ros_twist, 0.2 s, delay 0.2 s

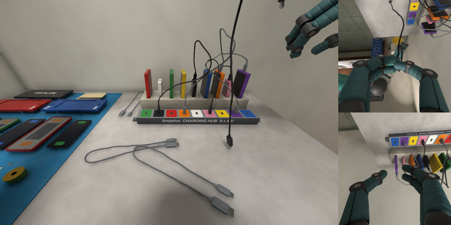R 471 -290 246, 58 -1 -82, 1 100 0, 32, tips 0 -25 146, 12 24 147, -12 24 147. L 417 -122 386, 1 -65 -76, 99 -9 9, 0, tips 0 6 130, 12 -4 131, -12 -4 131. Base. Head 0 33. Camera 197 0 261, 84 0 -54, 0 -100 0

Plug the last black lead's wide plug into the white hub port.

right_twist: {linear: {x: 0.000, y: 0.000, z: 0.000}, angular: {x: 0.00, y: 0.00, z: 0.00}}
right_gripper: {position: 0.032}
right_thumb: {thumb_x: 0.000, thumb_y: 0.000, thumb_z: 0.000}
right_index: {index_x: 0.000, index_y: 0.000, index_z: 0.000}
right_middle: {middle_x: 0.000, middle_y: 0.000, middle_z: 0.000}
left_twist: {linear: {x: 0.096, y: 0.037, z: 0.005}, angular: {x: 0.00, y: 0.01, z: 0.00}}
left_gripper: {position: 0.000}
left_thumb: {thumb_x: 0.000, thumb_y: 0.000, thumb_z: 0.000}
left_index: {index_x: 0.000, index_y: 0.000, index_z: 0.000}
left_middle: {middle_x: 0.000, middle_y: 0.000, middle_z: 0.000}
cmd_vel: {linear: {x: 0.000, y: 0.000}, angular: {z: 0.00}}
head: {pan: 0.00, tilt: 0.00}
